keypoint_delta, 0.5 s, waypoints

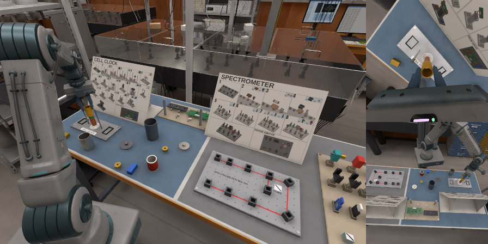R -462 465 708, 0 100 0, 90 0 44, 31. Base. Camera 595, -1 62 78, 100 1 0

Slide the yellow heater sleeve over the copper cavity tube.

R500543500505500503495500498 B500500500
